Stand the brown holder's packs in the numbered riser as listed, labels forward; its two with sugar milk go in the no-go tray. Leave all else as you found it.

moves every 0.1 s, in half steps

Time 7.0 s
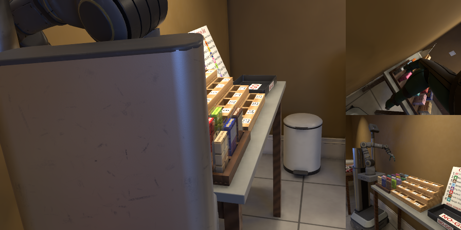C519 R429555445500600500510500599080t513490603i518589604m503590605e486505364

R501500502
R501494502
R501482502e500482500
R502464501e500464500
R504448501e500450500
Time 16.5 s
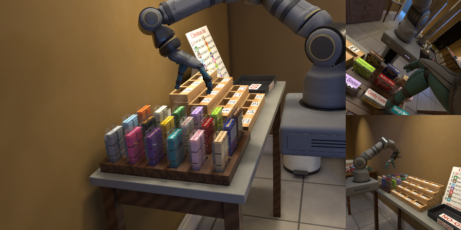C519 R509568499500600509590504457080t513490603i518589604m503590605e559504519

R498512514482486499500
R500506508490492499500
hold
hold
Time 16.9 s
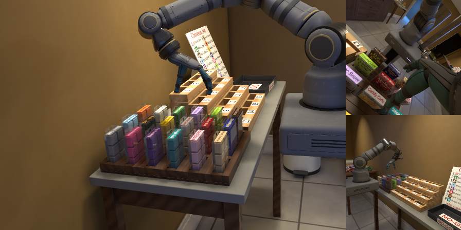C519 R509570500500600500593500463080t513490603i518589604m503590605e558506521

R500498500
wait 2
R491512504t500504501i500496501m500496500
R483528508t500510501i500490501m500490500
R474542512t500511501i500488501m500488500
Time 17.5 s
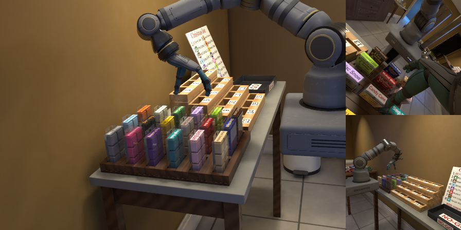C519 R508571501500600500593500463079t513493604i518585605m503586605e557508521

R470548513t500513500i500488500m500488500
R472544511t500511500i500489500m500488500
R479536509499500502500t500512500i500489500m500488500
R488520507t500505500i500498500m500498500
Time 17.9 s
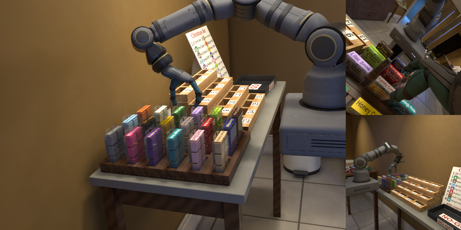C519 R503579502500600500593500463050t513507605i518570606m503571605e552514520

R495508503t501515498i500492499m500496499
Rt500503500i500497500m500496500
Rt500508499i500493499
Rt501517497i500487498m500491499
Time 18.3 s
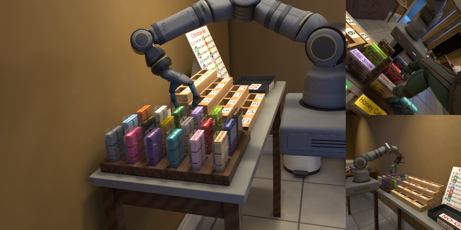C519 R502581503500600500593500463037t513516604i518564605m504566605e551515520

Rt500498500i500501500m500499500
hold
hold
R499498502
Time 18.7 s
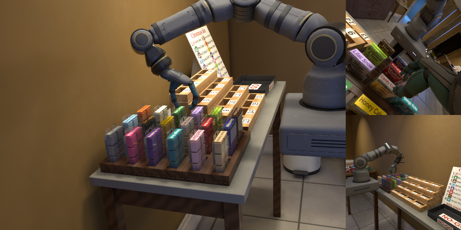C519 R502581503500600500593500463036t513516604i518564605m503565605e552515520

hold
hold
hold
R503508503
R505520505
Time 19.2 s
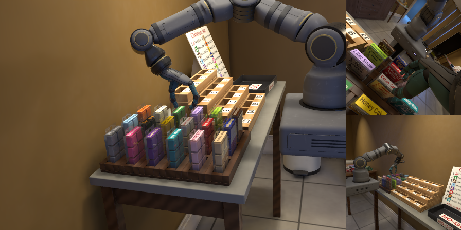C519 R502581503500600500593500463038t513514604i518565605m503565605e551515520

R507536506
R505550505
R503558503
R501558502
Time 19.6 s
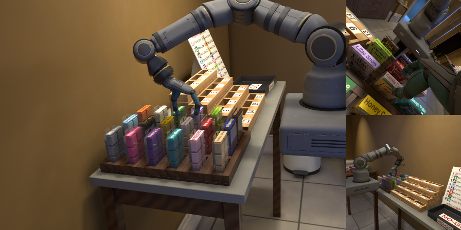C519 R503589504500600500593500463038t513514604i518565605m503565605e551518522

R501550502
R500540500
R500524500
hold
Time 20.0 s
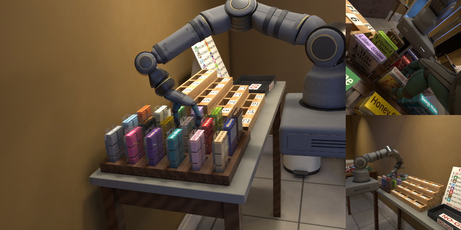C519 R503597504500600500593500463038t513514604i518565605m503565605e549521522

hold
hold
Rt500502500i500497500m500497500
Rt500508500i500492500m500492500
Rt500511500i500488500m500488500
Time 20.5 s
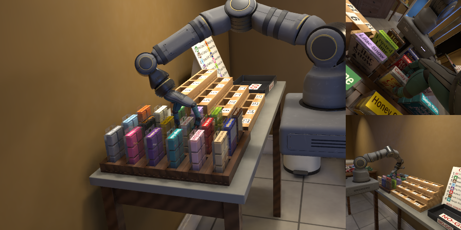C519 R503597504500600500593500463030t513518604i518561605m503560605e549522522

Rt500511500i500488500m500488500
Rt500509500i500495500m500495500
Rt500501499i500499499m500500499
Rt500507498i500497498m500499498
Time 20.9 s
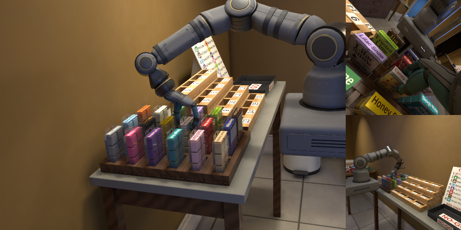C519 R503597504500600500593500463022t513521605i518556605m503556606e549521522

Rt501511497i500492498m500496498
Rt501513497i499492498
Ri499491498m500495499
R499496502t501513496m500494498
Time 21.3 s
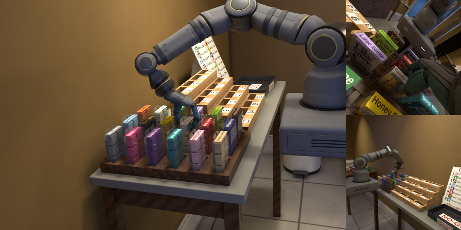C519 R503597504500600500593500463020t513522604i517555605m503555605e549522522

R499476502
R502454501498504499500
R502428501498514499500
R500410500498526499500
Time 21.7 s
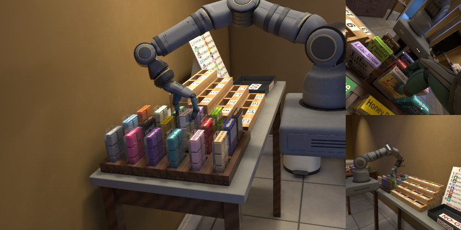C519 R503588504500600499591500459020t513522604i517555605m503555605e551518522

R499398502499538498500
R499394502497546497500
R500396506496552499500
R501402513496556499500
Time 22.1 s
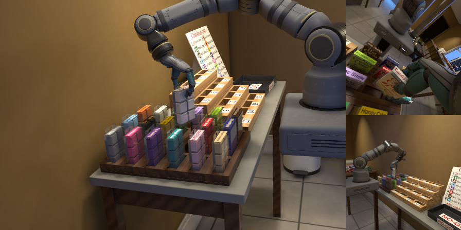C519 R503569504500600498575499434020t513522604i517555605m503555605e557510523

R502412525496562499500
R500426537496566499500
R499444549494570498500e552478524
R499460560494572500500
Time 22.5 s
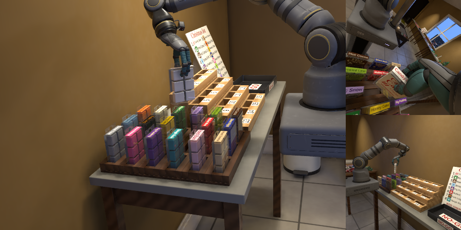C519 R503557511499600495541496409020t513522604i517555605m503555605e565504525

R501474566496574501500
R500484570498574501500
R500488570498576501500
R500490570497576503500
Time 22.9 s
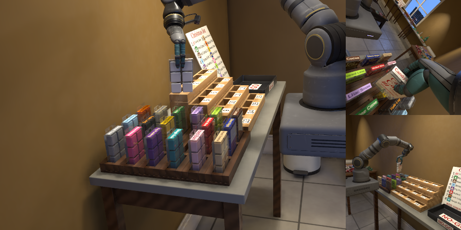C519 R502554523496600494495494400020t513522604i517555605m503555605e575500529

R500492568497576503500
R501492566497576503500
R500492564497578503500
R500490564499578504500
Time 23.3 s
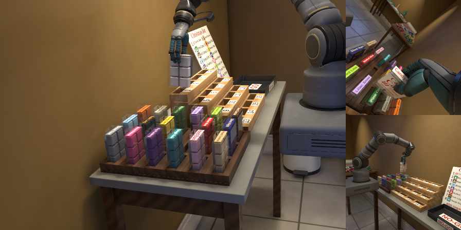C519 R502552535491600496449492414020t513522604i517555605m503555605e584495528

R498492564499578504500
R498492562501578504500
R498492562501580504500t500513497m501495499
R499492560501580504500
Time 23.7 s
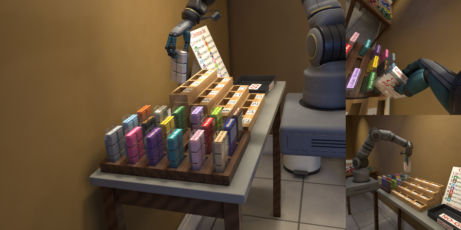C519 R502551547488599501414490449020t513522604i517555605m503555605e591489522

R499494558501580504500
R499498558501580504500
R498500555503580503500
R498506553503580503500
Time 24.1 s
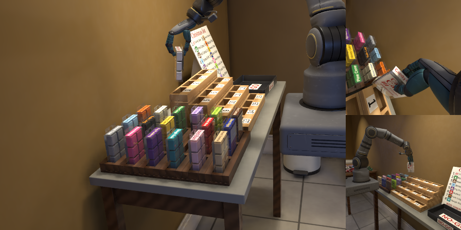C519 R501551558488599508401488497020t512522604i517555605m504555606e592484513

R497518541504572501500
R497530528502562501500
R496536514502544501500
R497538503502528501500
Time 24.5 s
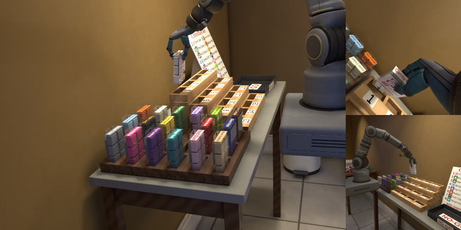C519 R501556563491599512406487533020t512522604i517555605m504555606e589483508

R498526499
R500512500500506500500
R500504500
hold
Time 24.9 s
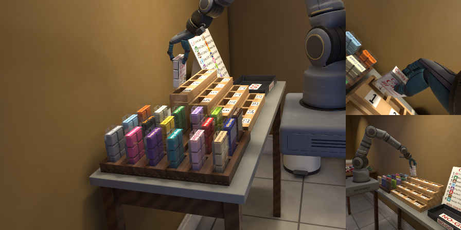C519 R501559562491599513408487537020t512522604i517555605m504555606e588483507

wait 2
R500498500
R500504500502498499500
R500518500504498499500
R501524498504500499500
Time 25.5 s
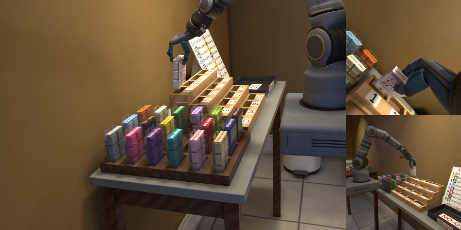C519 R501560562492599514407487536020t512522604i517555605m504555606e587483508

R503518497
R503510495
R502506494
R496510499497500497500
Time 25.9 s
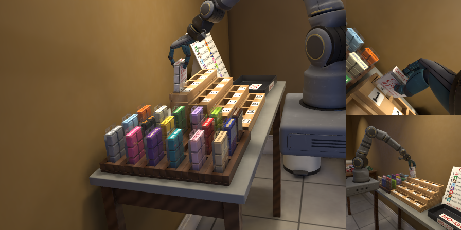C519 R502563561492599515408487536020t512522604i517555605m504555606e587483508

R492518508491500494500
R489522518486500490500
R489526520482500489500
R490524516484500490500
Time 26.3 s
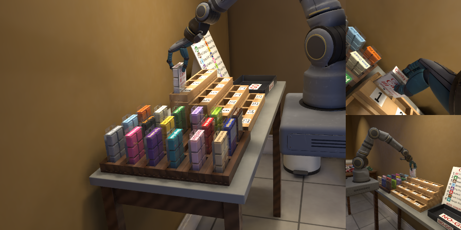C519 R500567563497600508407494537020t512522604i517555605m504555606e583486512

R493520511489500493500
R496514507493500496500
R499506504
hold
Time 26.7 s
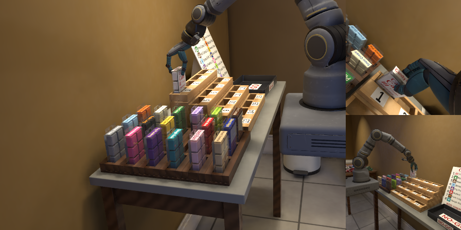C519 R499570565500600502407500537020t512522604i517555605m504555606e581488516

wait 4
R500502500t502514497m500494498
hold
hold
Rt501507498i500496499m500497499
R498500501t500500499i500499500m501500500
Rt500499500i500501500m500501500
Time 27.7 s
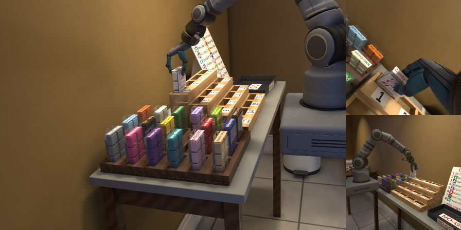C519 R499570564501600502407500537022t513521604i517555605m504555606e581488516

Rt500499500i500502500m500502500
R500498500t500498500i500503500m500503500
R500494500t500498500i500503500m500503500
R500478500t500495500i500505500m500506500
R500460500t500497500
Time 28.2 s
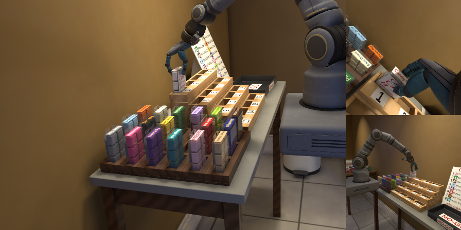C519 R499569564501600502407500537028t512518604i517559605m504559606e581488515

R500440500
R499430498
R495440478i500501500m500500499
R491458454
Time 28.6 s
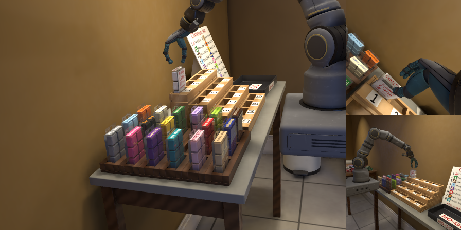C519 R499557563500600502407500537034t512516604i517562605m504563606e583485511

R487480424
R486496405
R486522399
R490550406498500499500
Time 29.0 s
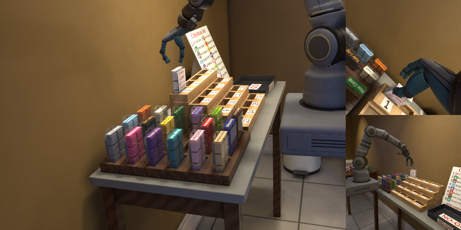C519 R497556548500600502407499537034t512516604i517562605m504562605e585482502

R495578424
R501596442
R503602457498500501500
R502596468
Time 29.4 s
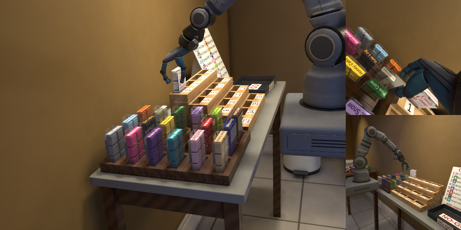C519 R496572536500600501407500537034t512516604i517562605m504562605e582483502

R501578480
R501558488
R501534496
hold
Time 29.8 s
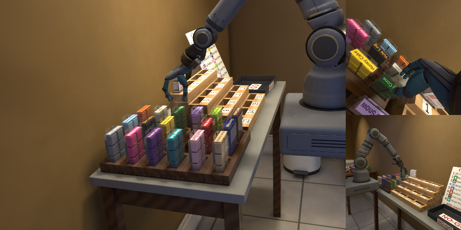C519 R497584533500600501407500537034t512516604i517562605m504562605e576485503

hold
hold
R500516500
R500534500498500499500
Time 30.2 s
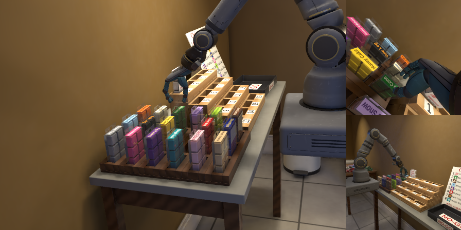C519 R497586533500600501407500537034t512516604i517562605m504562605e576485503

R500550500
R501556502
R501552502
R500542500
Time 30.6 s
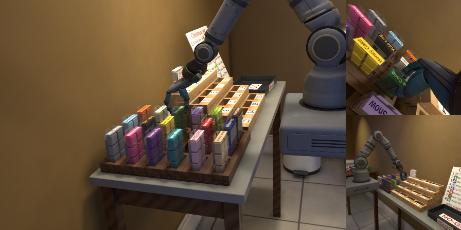C519 R497595533500600500407500537034t512516604i517562605m504562605e570489506

R499524502
hold
hold
hold
Rt500506500i500494500m500495500
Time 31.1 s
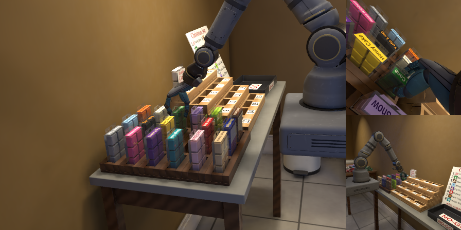C519 R497597533500600500407500537034t512516604i517562605m504562605e568490507

Rt500511500i500488500m500490500
Rt500512500m500489500
Rt501503499i500498499m500499500
R500500500t501507498i500497498m500501499
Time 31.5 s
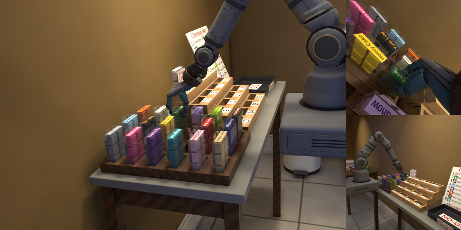C519 R497597533500600500407500537022t512521605i518556606m504556606e568490507

Rt502513496i500494497m500500498
R500488500i500492497m500498498
R499466502500498500500t501513497i500491498m500495499
R499436502500494500500t501512497
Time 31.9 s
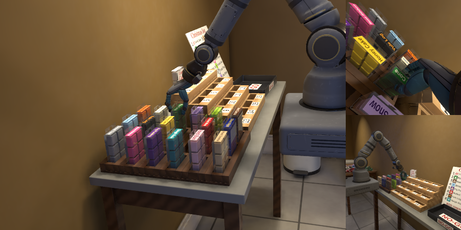C519 R497594533500600500407500536020t513523604i518556605m504557605e570489507

R500410500500486500500
R502392501500476500500m500496499
R501382502500470500500
R505384503498464499500
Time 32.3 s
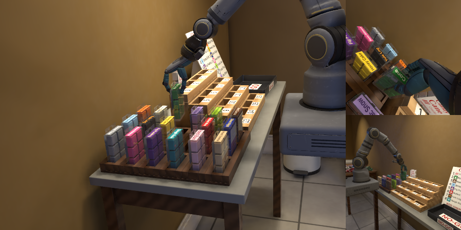C519 R497575533500600500403500523020t513523604i518556605m504557605e583484509

R514392504498454499500
R528408503498444499500
R543426503499434502500e568510541
R555444504499426502500e567520553
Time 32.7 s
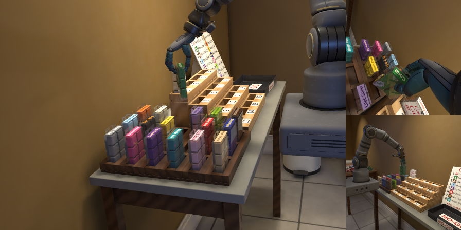C519 R503560533501600501401501488020t513523604i518556605m504557605e595484513

R564460509498422501500
R568474508498422501500
R570484508498422501500
R573492507498422499500
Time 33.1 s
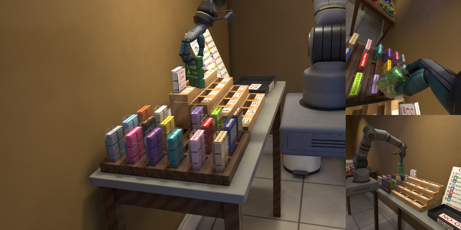C519 R515555535500600500418500443020t513523604i518556605m504557605e605489523

R575498507498422499500
R575502507500422500500
R575506507500424500500
R575510507500424500500
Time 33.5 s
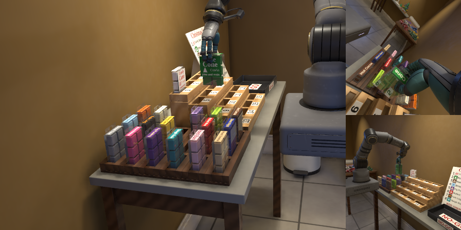C519 R529555536499600501453500412020t513523604i518556605m504557605e610495530

R572512509499422498500
R572512511499422498500
R571514513499422498500
R570518517500422500500
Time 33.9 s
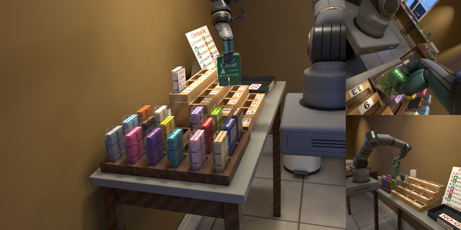C519 R542557538499600500499500400020t513523604i518556605m504557605e611500535

R567520520500422500500
R564526525500422500500
R560530531501424498500
R551538541501426498500
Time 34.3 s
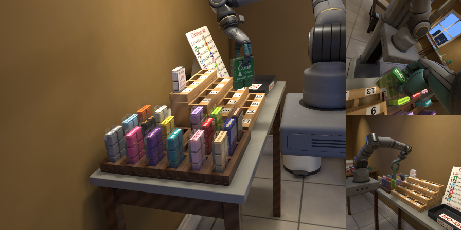C519 R554562543499600501545501411020t513523604i518556605m504557605e612504538

R540548550499430498500
R528558559499432498500
R518568563501434498500
R512574557500438500500
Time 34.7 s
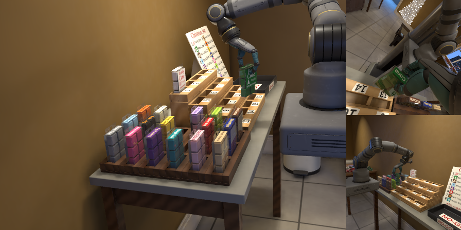C519 R559572554499600500578501437020t513523604i518556605m504557605e610510543

R508578541500440500500
R504574524500450500500
R500564508502464501500
R499544502502480501500e495522511
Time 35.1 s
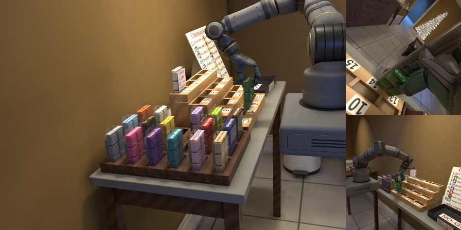C519 R560585558499600500592501461020t513523604i518556605m504557605e607516546

R498522499500490500500
hold
hold
hold
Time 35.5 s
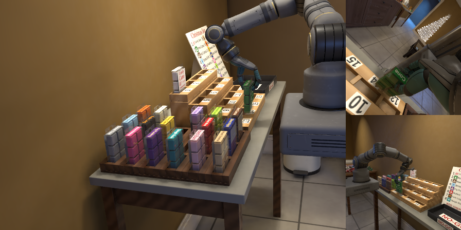C519 R560587558499600499593500464020t513523604i518556605m504557605e607518547

R500510500501502498500
R500520500499504498500
R500520500
hold
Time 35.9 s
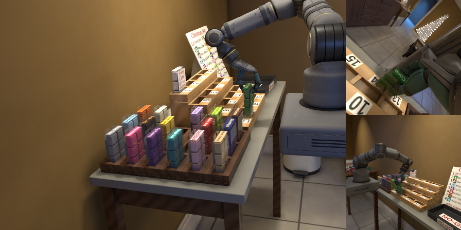C519 R560590558500600499593499462020t513523604i518556605m504557605e606519548

R500502500
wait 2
Rt500506499i499495499m500498499
Rt501500500i500499500m500499500
Rt500499500i500501500m500501500
Rt500499500i500502500m500502500
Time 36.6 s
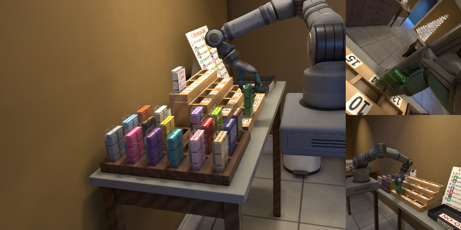C519 R560590558500600499593499462023t513521605i518556606m504557605e606519548

Rt500498500i500503500m500503500
Rt500498500i500503500m500503500
Rt500493500i500507500m500507500
hold
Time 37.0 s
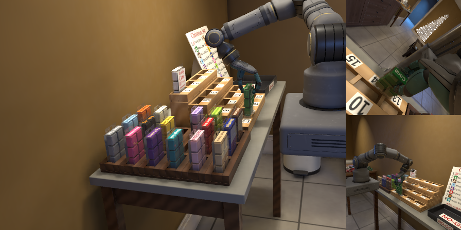C519 R560590558500600499592499462029t513519605i518560606m504561605e606519548

Rm500504500
hold
hold
hold
R500486500
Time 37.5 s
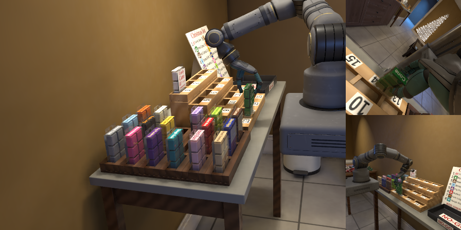C519 R560590558500600499593499462038t513514605i518565606m504565605e606519548

R499462502
R498442501500506500500
R498432501500516500500
R498440499498536499500
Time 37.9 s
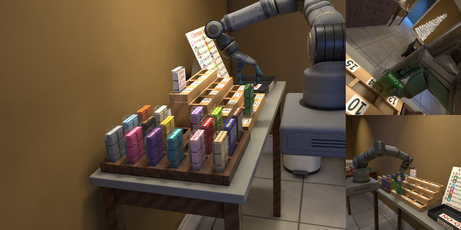C519 R560581558500600499591499459038t513514605i518565606m504565605e607515546

R500456500500560500500e512490493
R500474500501580498500e519500497
R500484500501590498500
R500492500500592500500
